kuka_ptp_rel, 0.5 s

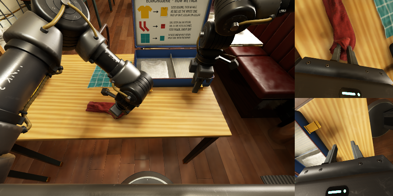R joints 122 26 -119 112 -66 22 93, 491 -198 172, 0 0 -100, -99 16 1, 43. L joints 107 -7 -130 117 -75 -8 84, 464 146 30, 32 38 -87, 81 -59 4, 20. Torso joints 649. Base. Head 0 52. Camera 125 0 557, 61 0 -79, 0 -100 0

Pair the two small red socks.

L: PTP_REL {A1 0.37, A2 -0.05, A3 0.38, A4 0.29, A5 -0.18, A6 0.40, A7 0.20}
